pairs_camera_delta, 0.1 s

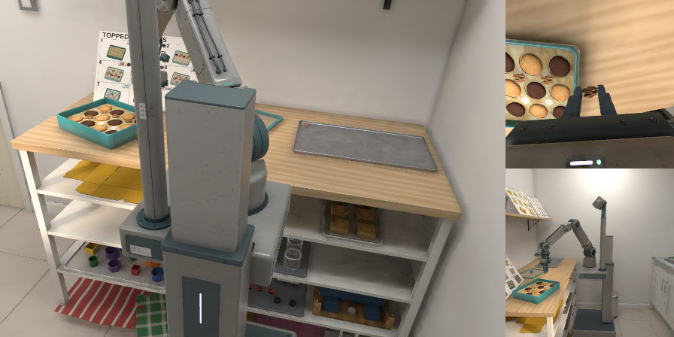R -343 -213 1345, -6 86 50, 93 23 -28, 26. Base. Camera 630, 6 -86 -50

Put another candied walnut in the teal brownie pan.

position x=-69 y=-5 z=+5 rotation rx=-0.3 ry=+3.5 rz=+2.0 grip=-5 | base forward=+0 left=+0 turn_left=+0.0
